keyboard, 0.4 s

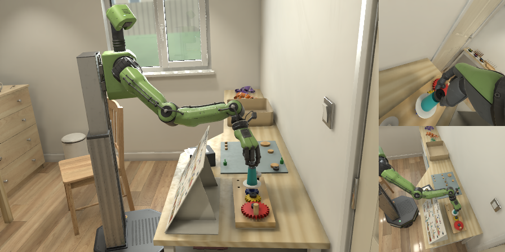R 210 564 1152, 3 100 -3, 26 -4 -97, 4, tips 3 33 125, 28 59 125, 6 45 69, -11 41 61. Base. Camera 737, -2 32 95, 100 6 0

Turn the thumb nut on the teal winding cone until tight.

> x4 thumb 5 0 -3 index -4 1 -1
